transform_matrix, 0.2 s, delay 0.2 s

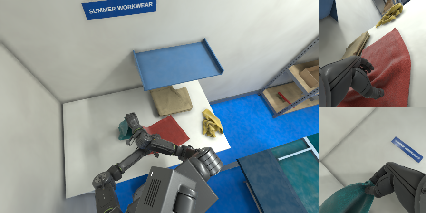R 535 -75 280, 67 -6 -74, 74 -7 67, 1, tips 14 25 105, 18 39 104, 6 39 105, -11 38 102, -23 47 92. L 359 -177 37, 3 -5 -100, -37 93 -6, 55, tips 13 -6 104, 17 -74 105, 4 -74 105, -10 -75 101, -23 -73 92. Base. Camera 119 49 1214, 35 -32 -88, -59 -80 6
right matrix: 0.096 0.740 0.666 0.535 0.995 -0.073 -0.063 -0.075 0.002 0.669 -0.743 0.280; gripper: 0.001; thumb: 0.014 0.025 0.105; index: 0.018 0.039 0.104; middle: 0.006 0.039 0.105; ring: -0.011 0.038 0.102; little: -0.023 0.047 0.092
left matrix: -0.928 -0.372 0.027 0.359 -0.373 0.926 -0.053 -0.177 -0.005 -0.059 -0.998 0.037; gripper: 0.055; thumb: 0.013 -0.006 0.104; index: 0.017 -0.074 0.105; middle: 0.004 -0.074 0.105; ring: -0.010 -0.075 0.101; little: -0.023 -0.073 0.092
base: 0.000 0.000 0.000

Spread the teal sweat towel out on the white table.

right matrix: 0.096 0.740 0.666 0.535 0.995 -0.072 -0.064 -0.074 0.001 0.669 -0.743 0.280; gripper: 0.000; thumb: 0.015 0.052 0.095; index: 0.015 0.026 0.098; middle: 0.004 0.031 0.102; little: -0.023 0.046 0.091
left matrix: -0.875 -0.464 0.137 0.345 -0.483 0.844 -0.231 -0.114 -0.009 -0.269 -0.963 0.067; gripper: 0.053; thumb: 0.013 -0.007 0.104; index: 0.017 -0.072 0.105; middle: 0.004 -0.073 0.105; ring: -0.011 -0.073 0.102; little: -0.023 -0.074 0.091
